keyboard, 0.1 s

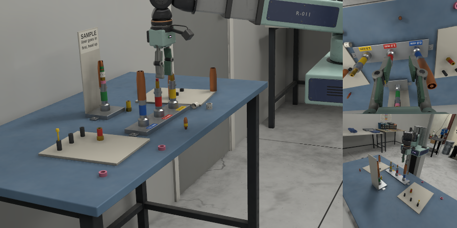R -40 374 1658, 0 100 0, -53 0 -85, 36. Camera 1388, -1 29 96, 100 5 0

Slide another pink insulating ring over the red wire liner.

> d5 f4 s22
